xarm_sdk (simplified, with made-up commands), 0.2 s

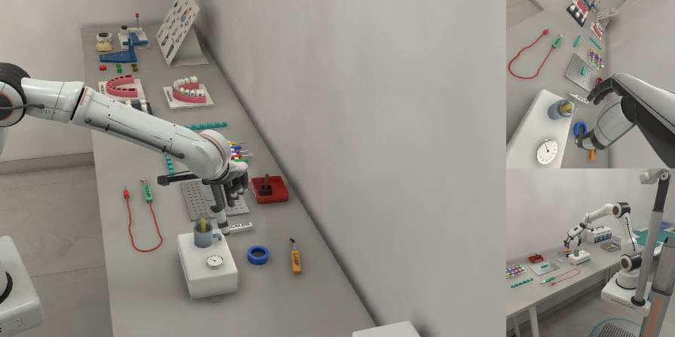R 649 -151 154, 20 -11 -97, 52 85 1, 90, tips 22 11 177, 33 121 178, 9 123 178, -14 57 94, -30 55 85. Base. Camera 40 -1182 1028, 47 71 -52, 84 -54 3
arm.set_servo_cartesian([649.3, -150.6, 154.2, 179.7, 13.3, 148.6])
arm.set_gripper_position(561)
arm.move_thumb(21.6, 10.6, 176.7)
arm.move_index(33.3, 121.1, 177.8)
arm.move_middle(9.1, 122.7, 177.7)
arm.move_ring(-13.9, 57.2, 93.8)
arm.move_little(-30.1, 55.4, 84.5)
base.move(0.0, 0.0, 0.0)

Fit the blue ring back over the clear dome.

arm.set_servo_cartesian([679.8, -162.4, 125.8, 180.0, 8.7, 152.7])
arm.set_gripper_position(541)
arm.move_thumb(21.6, 17.6, 176.7)
arm.move_index(33.3, 119.1, 177.8)
arm.move_middle(9.1, 119.7, 177.7)
arm.move_ring(-13.9, 57.2, 91.8)
arm.move_little(-30.1, 55.4, 82.5)
base.move(-0.1, -0.1, 0.0)
